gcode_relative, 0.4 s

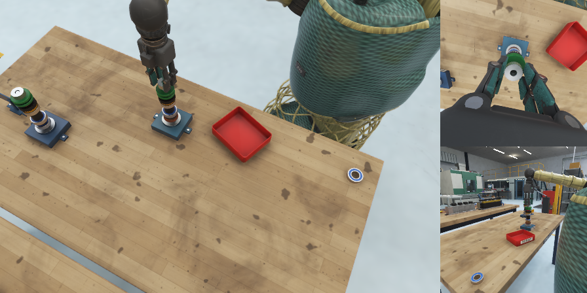R 700 0 235, 0 0 -100, -57 82 0, 34. Camera 805 639 966, -20 -44 -87, -92 39 1

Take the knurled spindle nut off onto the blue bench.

G91 G1 X-0.2 Y0.2 Z0.4 A0.1 B0.1 C11.3 S1.4
